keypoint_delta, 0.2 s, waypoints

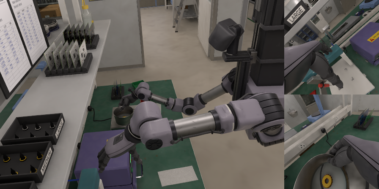R -229 926 1306, -54 67 -51, -52 22 83, 0, tips 15 40 124, 21 52 125, 5 53 125, -11 51 122, -29 51 110. L -121 601 549, 0 100 0, 100 0 -8, 96, tips 15 12 123, 26 -105 124, 5 -106 125, -16 -106 122, -40 -102 103. Base. Camera 1083, -5 53 85, 100 9 0

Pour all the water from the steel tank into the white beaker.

R500499500500500500500500500t504529485i499486493m500492496r500494497l501500500 B500500500
